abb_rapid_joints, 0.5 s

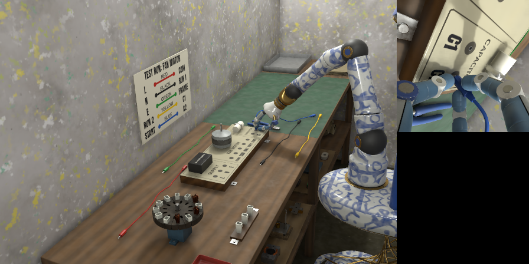R joints 54 20 30 118 55 12 -79, 570 -180 62, 67 1 -74, 74 -2 67, 12, tips 0 -21 146, 11 0 143, -11 1 143. Torso joints 404. Base. Camera -46 1562 866, 43 -80 -41, -89 -45 -6
MoveAbsJ [53.7,19.6,29.5,118.1,54.9,12.2,-78.7], vmax, fine, tool0;
g_MoveTo 12.4;
Set_thumb [0.0,-20.8,146.4];
Set_index [11.1,0.4,143.2];
Set_middle [-10.7,0.7,143.3];
Set_torso [403.8];
Set_base [0.0,0.0,0.0];

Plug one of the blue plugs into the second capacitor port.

MoveAbsJ [45.8,19.0,21.0,116.3,47.7,15.7,-70.4], vmax, fine, tool0;
g_MoveTo 32.0;
Set_thumb [0.0,-24.3,146.4];
Set_index [24.8,13.7,146.8];
Set_middle [-24.5,14.6,146.9];
Set_base [0.1,0.1,0.0];
